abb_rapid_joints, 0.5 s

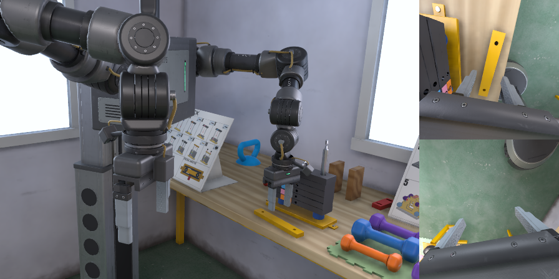R joints -13 109 8 117 -76 14 122, 353 -550 1015, 0 0 -100, 0 100 0, 110. L joints 94 1 -122 94 -58 1 -32, 478 40 828, 0 0 -100, -57 -82 0, 55. Torso joints 744. Base. Camera 657 -1067 1308, -34 91 -25, 93 36 3
T_ROB_R: MoveAbsJ [-13.4,109.1,7.8,116.7,-75.9,13.7,121.9], vmax, fine, tool0;
T_ROB_R: g_MoveTo 110.0;
T_ROB_L: MoveAbsJ [93.5,0.6,-122.1,93.7,-58.0,1.4,-31.9], vmax, fine, tool0;
T_ROB_L: g_MoveTo 54.8;
Set_torso [744.0];
Set_base [0.0,0.0,0.0];

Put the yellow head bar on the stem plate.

T_ROB_L: MoveAbsJ [92.5,0.3,-122.5,92.6,-57.6,1.0,-32.6], vmax, fine, tool0;
